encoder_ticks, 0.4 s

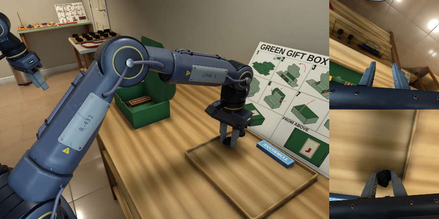R joints 0 47 -43 59 13 72 -16, 559 -444 28, 0 -1 -100, 29 96 -1, 29. L joints -47 -8 -21 113 -29 71 32, 356 189 183, 26 0 -97, 1 100 0, 34. Torso joints 379. Base. Camera 11 -584 478, 70 49 -52, 54 -84 -6
2050,2583,1556,2717,2197,2871,1869,29,1510,1961,1808,3337,1721,2853,2414,34,379,0,0,2048

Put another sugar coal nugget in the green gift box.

2042,2565,1553,2690,2187,2915,1876,15,1510,1961,1807,3336,1721,2853,2413,34,379,0,0,2048
